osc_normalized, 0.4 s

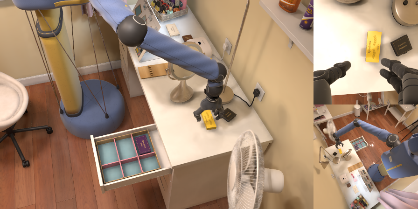R 725 -761 251, 5 9 -99, 100 7 6, 77, tips 0 -50 177, 15 49 178, -15 49 178. Base. Camera 292 -1693 1558, 10 62 -77, 99 -14 2

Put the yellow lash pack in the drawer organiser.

[0.167, 0.018, -0.114, 0.161, 0.091, -0.011, -0.02, 0.000, 0.000, 0.000, 0.000, 0.000, 0.000, 0.000, 0.000, 0.000, 0.000, 0.000, 0.000]
